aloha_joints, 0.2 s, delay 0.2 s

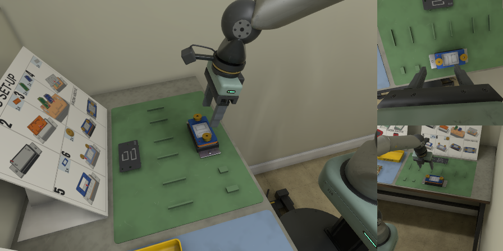R joints 28 2 2 113 0 50 159, 448 -192 133, 23 -11 -97, -8 -99 9, 66. Torso joints 402. Camera 596 238 498, -15 -73 -67, -97 26 -6
[0.482, 0.038, 0.042, 1.975, -0.001, 0.868, 2.773, 0.60, 0.402]

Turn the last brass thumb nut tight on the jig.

[0.482, -0.089, 0.039, 2.054, 0.006, 0.739, 2.776, 0.63, 0.402]
